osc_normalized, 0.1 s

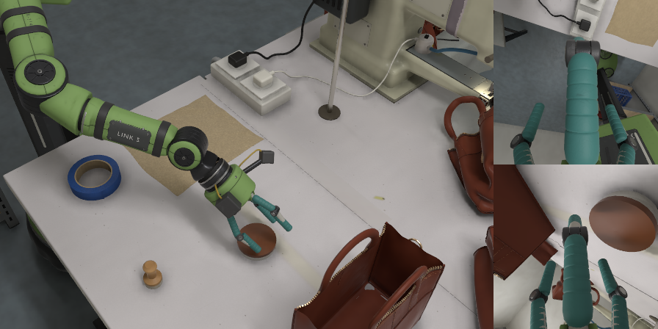R 616 -584 69, 69 -25 -68, -64 23 -73, 74. L 477 -5 413, 0 0 -100, 0 -100 0, 102. Camera 629 -1184 935, -7 66 -75, 100 9 -1

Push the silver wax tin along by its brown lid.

[0.027, -0.008, -0.009, 0.000, 0.000, 0.000, -0.45, 0.000, 0.000, 0.000, 0.000, 0.000, 0.000, -1.00]
